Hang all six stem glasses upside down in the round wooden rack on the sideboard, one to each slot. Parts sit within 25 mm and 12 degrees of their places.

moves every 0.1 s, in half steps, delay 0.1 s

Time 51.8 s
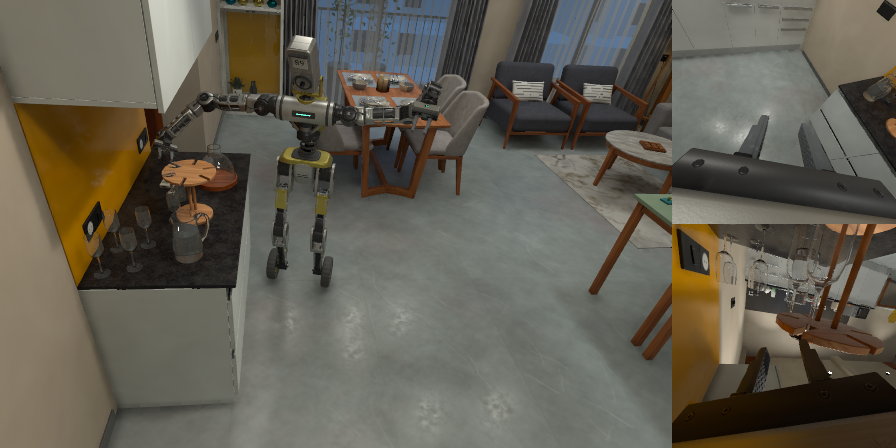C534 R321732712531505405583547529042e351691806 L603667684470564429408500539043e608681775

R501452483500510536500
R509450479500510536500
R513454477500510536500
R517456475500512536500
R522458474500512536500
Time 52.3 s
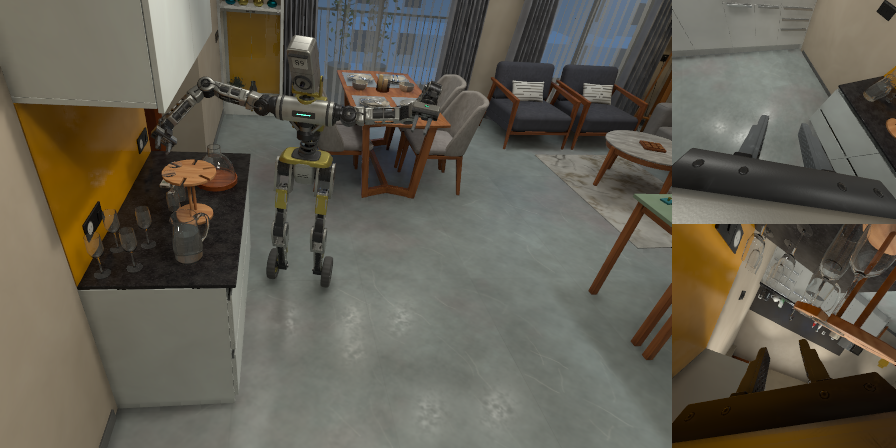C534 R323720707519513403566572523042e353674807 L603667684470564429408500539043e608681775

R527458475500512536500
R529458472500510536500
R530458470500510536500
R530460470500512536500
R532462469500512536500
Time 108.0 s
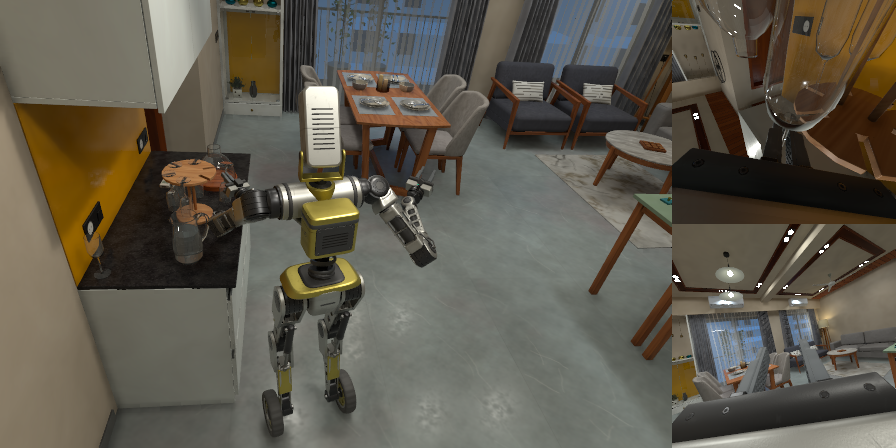C534 R624709684546460579587500450042e603739568 L387744705432468566432493427007e413740603

L466510524506500495500
L479506511502500497500
L488504506
hold
hold
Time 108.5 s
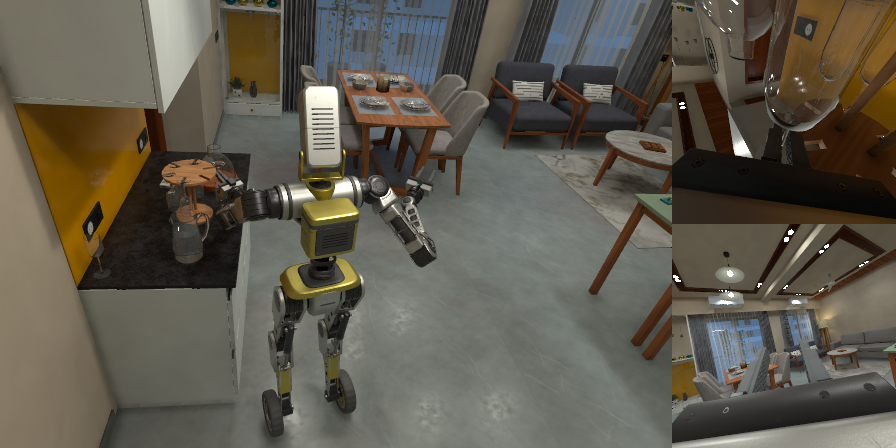C534 R624709684546460579587500450042e603739568 L381747710431467565431500427007e416738608

hold
L491498495
L483498489
L480500487
L480500487
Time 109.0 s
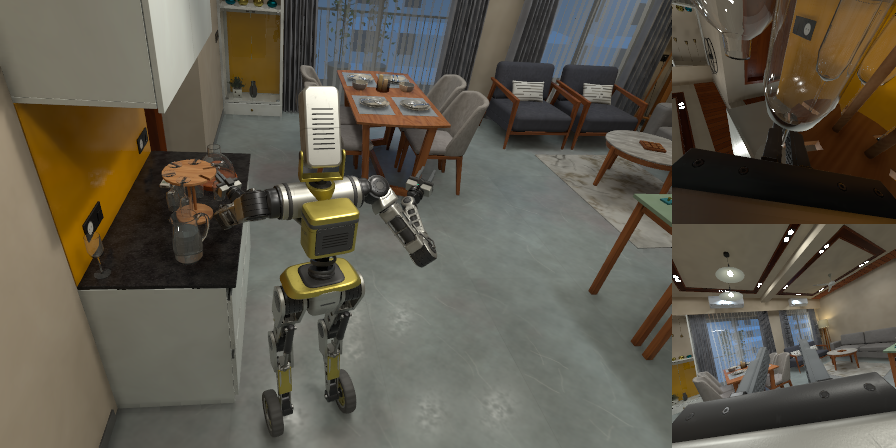C534 R624709684546460579587500450042e603739568 L378746709431467565432500427007e414738606

L477500487
L475502486
L474504485
L477504487
L483506492
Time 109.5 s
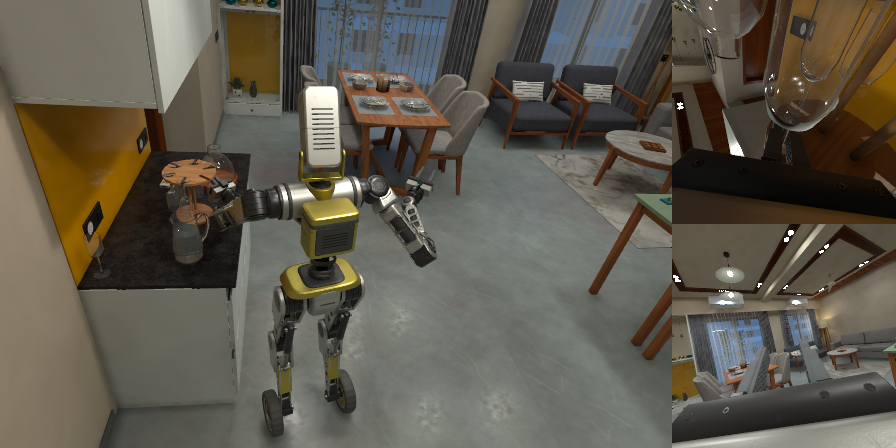C534 R624709684546460579587500450042e603739568 L372747705431467565431500427007e410738602

L491508495
L497508498
L500506500500500500521
hold
hold
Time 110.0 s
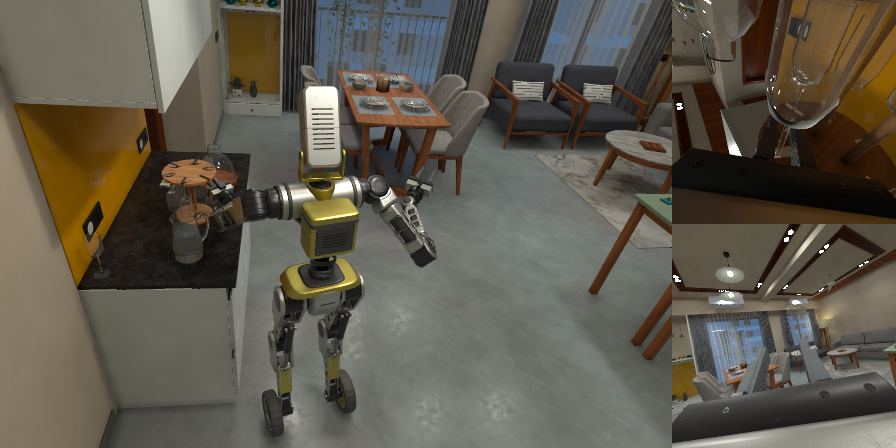C534 R624709684546460579587500450042e603739568 L371749704431467565431500427028e410739602

hold
hold
hold
hold
hold
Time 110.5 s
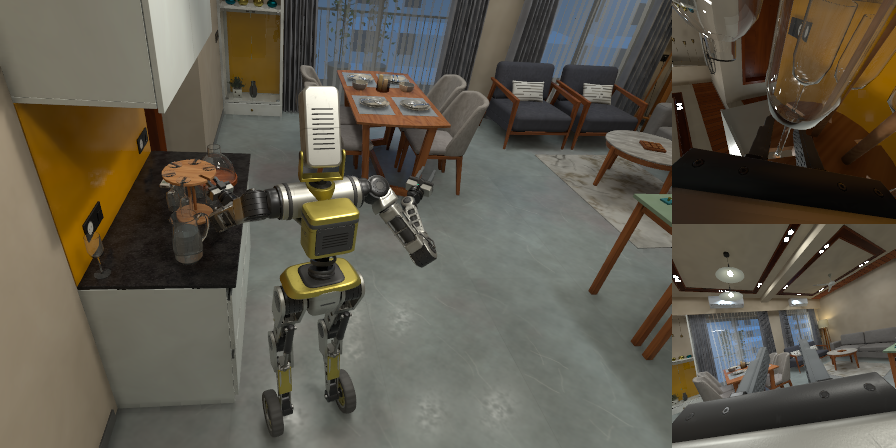C534 R624709684546460579587500450042e603739568 L371749704431467565431500427028e410739602

L501502498
L507504490
L516508482
L525512474
L532516469
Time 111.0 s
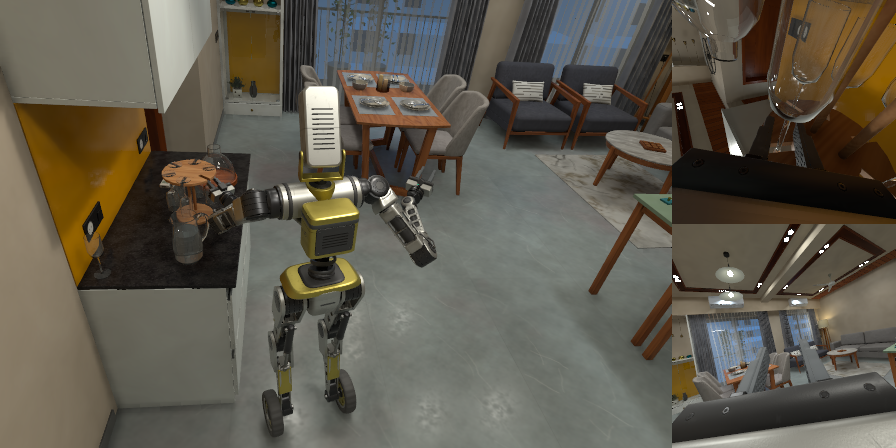C534 R624709684546460579587500450042e603739568 L374750701431468565431500427028e409741599

L536516462501498498500e490514470
L539512459498496496500
L542498452494490488500
L541484443493482480514
L534474440490478474500
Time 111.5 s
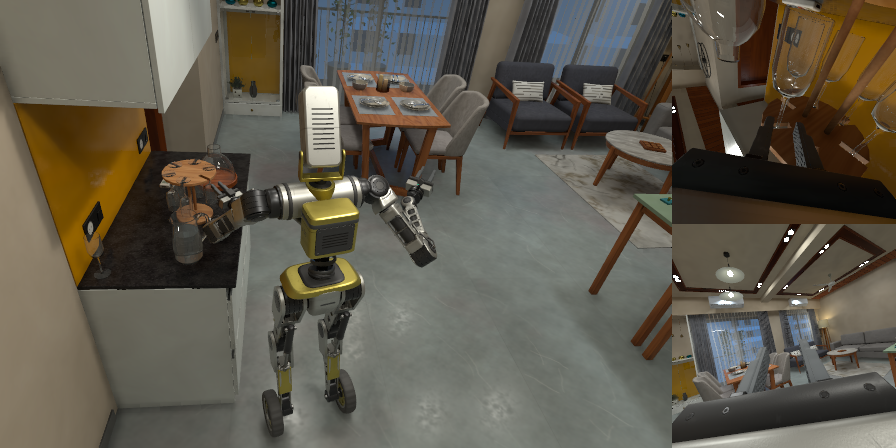C534 R624709684546460579587500450042e603739568 L385751689424476561437503422033e407745589

L525470438489478471500
L514464435490482470500
L504462432493484467500e484500472
L488458427492488464500e473492466
L476460423492492464500e466486459
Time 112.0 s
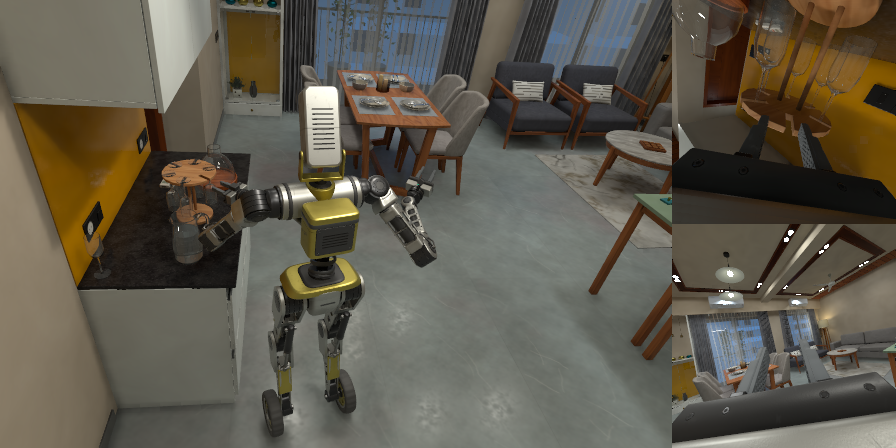C534 R624709684546460579587500450042e603739568 L388742672413505549452512413042e403747580

L461460420495494464500
L451462419495496464500
L443466420494496465500
L438472420493496467500
L434480419493494470500e457452424
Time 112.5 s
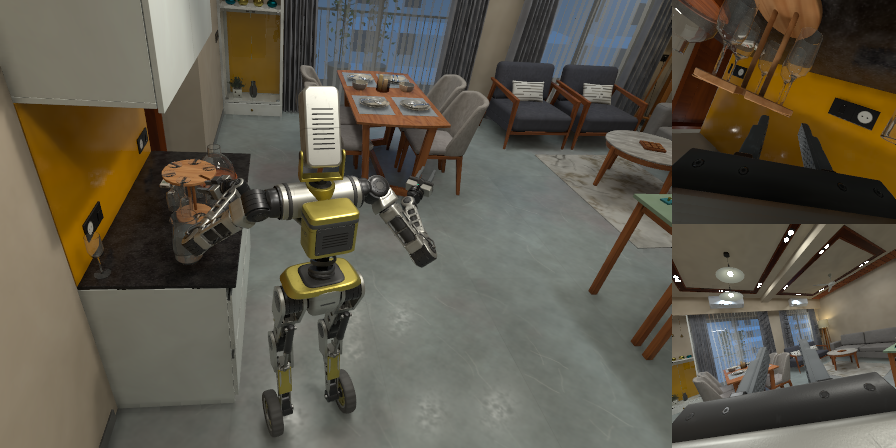C534 R624709684546460579587500450042e603739568 L375733650418536545460522411042e392740564

L435484417494494472500e459444418
L435492414492492474500
L437498411490492477500
L441502409489490484500
L445506407489490489500
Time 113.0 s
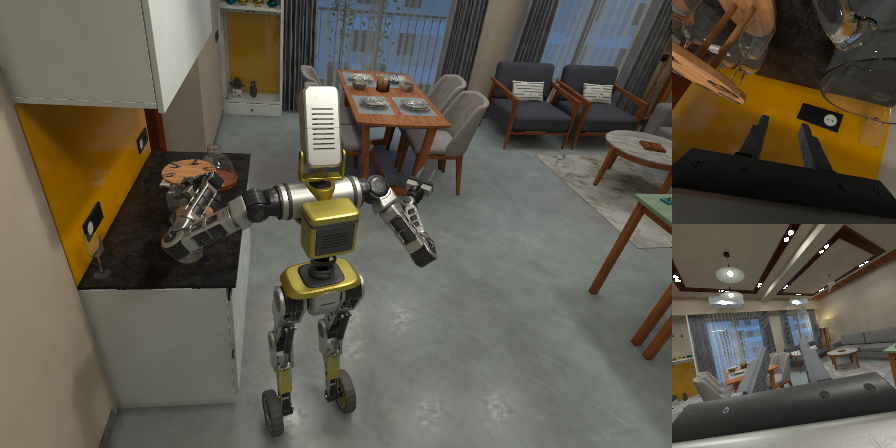C534 R624709684546460579587500450042e603739568 L358731627425556537471522407042e385725540

L448514404488490493500
L447520401488490496500
L447528401487488500500
L448536404488488503500
L446544410488490509500
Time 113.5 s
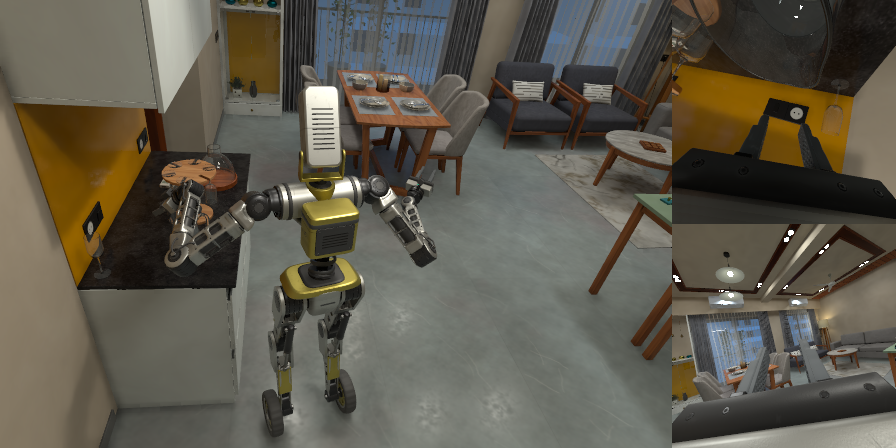C534 R624709684546460579587500450042e603739568 L345737602425561524479513403042e397731523

L445552417491492511500
L445560427492494514500e557520456
L443566436492496517500e550514465
L440570446495496519500e543516477
L437574457497498518500
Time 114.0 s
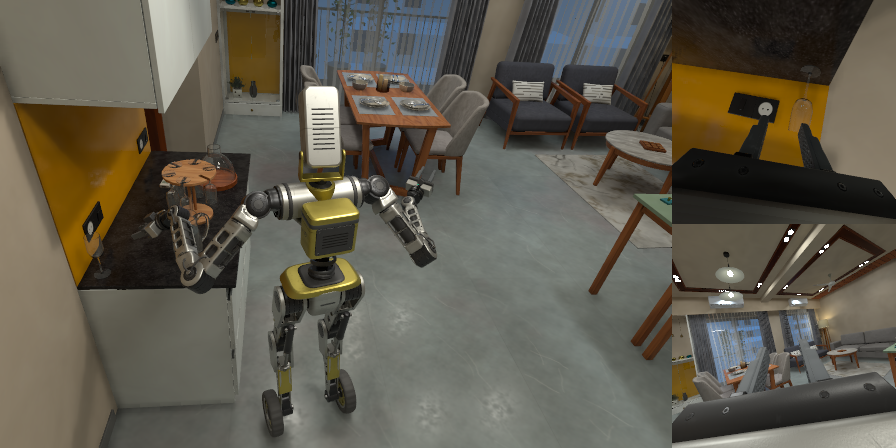C534 R624709684546460579587500450042e603739568 L330753583416552516483504401042e412737513

L434576467498500516500
L434576474499500514500
L435570483500500513500
L439560491501502508500
L453544499
